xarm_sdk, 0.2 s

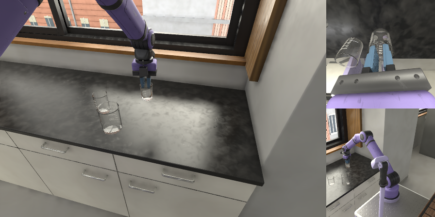R 937 -174 194, 0 -1 -100, 20 -98 1, 14. Camera 298 -413 578, 77 20 -61, 25 -97 0
arm.set_servo_cartesian([936.6, -174.5, 194.4, 179.7, 0.1, 11.6])
arm.set_gripper_position(125)

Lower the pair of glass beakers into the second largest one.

arm.set_servo_cartesian([940.7, -121.8, 195.1, 179.8, 0.1, 11.6])
arm.set_gripper_position(190)
